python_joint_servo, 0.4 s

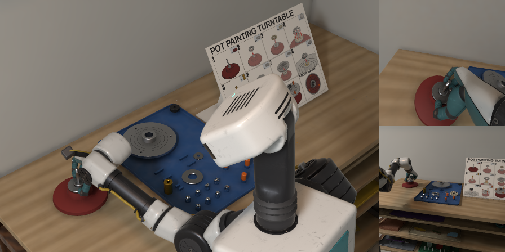R joints 46 -10 68 -15 -66 42, 702 -141 782, 17 31 -94, 86 -50 -1, 32, tips 16 16 110, 17 81 110, 6 45 63, -10 43 56, -22 42 51. Torso joints 245. Base. Camera -288 613 1930, 49 -61 -62, -78 -63 0
arm.servo_j([0.802, -0.177, 1.184, -0.257, -1.159, 0.725])
arm.gripper.move(0.032)
arm.move_thumb(0.016, 0.016, 0.110)
arm.move_index(0.017, 0.081, 0.110)
arm.move_middle(0.006, 0.045, 0.063)
arm.move_ring(-0.010, 0.043, 0.056)
arm.move_little(-0.022, 0.042, 0.051)
torso.move(0.245)
base.move(0.000, 0.000, 0.000)

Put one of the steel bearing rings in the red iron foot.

arm.servo_j([0.804, -0.176, 1.181, -0.257, -1.157, 0.725])
arm.gripper.move(0.035)
arm.move_thumb(0.016, 0.014, 0.114)
arm.move_index(0.015, 0.083, 0.114)
